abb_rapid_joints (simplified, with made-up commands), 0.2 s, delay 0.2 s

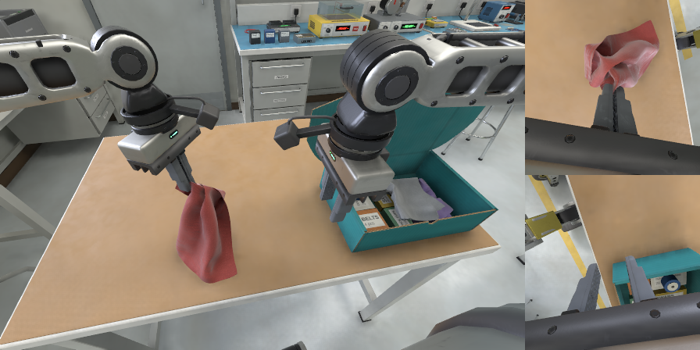R joints 102 61 -94 138 99 -90 -6, 293 -197 172, -1 0 -100, 99 -12 -1, 34. L joints 99 22 -96 96 104 -83 -58, 418 28 166, -8 -9 -99, -77 64 0, 2. Torso joints 391. Base. Head -17 46. Camera 117 -24 465, 67 -21 -72, -30 -96 0
T_ROB_R: MoveAbsJ [101.8,60.9,-93.7,137.9,99.1,-90.4,-6.0], v10, fine, tool0;
T_ROB_R: g_MoveTo 33.8;
T_ROB_L: MoveAbsJ [98.6,22.4,-95.5,95.8,103.6,-83.2,-57.7], v10, fine, tool0;
T_ROB_L: g_MoveTo 2.2;
Set_torso [390.8];
Set_base [0.0,0.0,0.0];
Set_head [-17.2,45.9];

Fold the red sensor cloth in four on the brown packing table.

T_ROB_L: MoveAbsJ [95.1,19.5,-96.7,87.5,101.1,-81.9,-63.2], v200, fine, tool0;
T_ROB_L: g_MoveTo 0.0;
Set_base [-0.1,0.0,0.0];
